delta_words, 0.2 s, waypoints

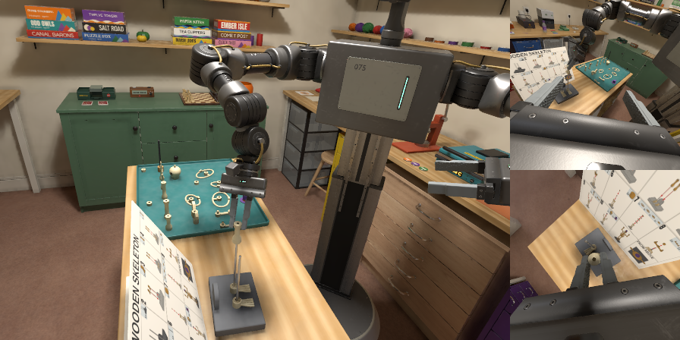R -6 471 624, -8 89 -46, -99 0 17, 20. L 384 259 538, -80 27 54, 56 0 83, 110. Base. Camera 726, 3 45 89, 100 -8 0

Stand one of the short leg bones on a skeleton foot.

R down 8 tipaway 0 close 10 L away 1 B500500500
